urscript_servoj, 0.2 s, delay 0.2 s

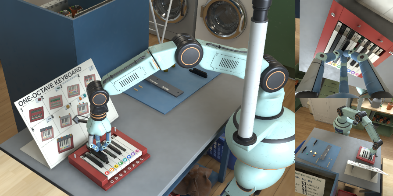R joints -60 60 56 -3 60 148, 336 590 91, 0 5 -100, 4 -100 -5, 0, tips 0 -11 146, 6 3 146, -5 3 147. Torso joints 320. Base. Camera -576 1259 1140, 57 -58 -59, -71 -70 1
servoj([-1.0387, 1.0465, 0.9753, -0.0459, 1.0434, 2.5895])
rq_move(255)
set_thumb([0.000, -0.011, 0.146])
set_index([0.006, 0.003, 0.146])
set_middle([-0.005, 0.003, 0.147])
set_torso([0.320])
set_base([0.000, 0.000, 0.0000])

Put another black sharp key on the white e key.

servoj([-1.0374, 1.0452, 0.9864, -0.0445, 1.0307, 2.5878])
set_thumb([0.000, -0.001, 0.141])
set_index([-0.008, -0.005, 0.137])
set_middle([0.010, -0.006, 0.136])
set_base([0.000, 0.000, 0.0002])
